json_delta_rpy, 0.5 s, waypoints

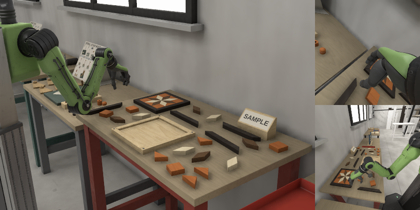R 532 -181 119, 3 1 -100, 99 -13 3, 61, tips 15 10 124, 24 86 125, 6 87 125, -10 40 65. Base. Camera -921 -1390 683, 78 52 -34, 54 -84 -4

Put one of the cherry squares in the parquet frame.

{"arm": {"position": {"x": -35.2, "y": -105.5, "z": -70.1}, "rotation": {"roll": -3.2, "pitch": 1.5, "yaw": -18.4}, "grip": 0.69, "thumb": {"thumb_x": 0.0, "thumb_y": -3.0, "thumb_z": 0.0}, "index": {"index_x": 0.0, "index_y": 2.0, "index_z": 0.0}, "middle": {"middle_x": 0.0, "middle_y": 0.7, "middle_z": 0.0}, "ring": {"ring_x": 0.0, "ring_y": 0.2, "ring_z": 1.6}}}
